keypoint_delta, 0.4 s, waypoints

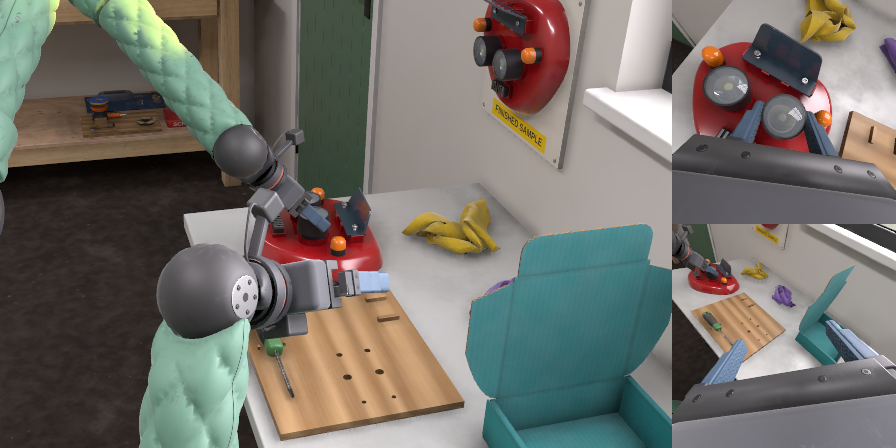R 13 517 821, 53 43 73, 83 -42 -36, 110. L -14 746 1429, 58 74 34, 50 0 -86, 55. Camera 1608, 2 47 88, 100 -4 0

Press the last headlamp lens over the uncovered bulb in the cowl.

R500500500 L500511500496500509506500492
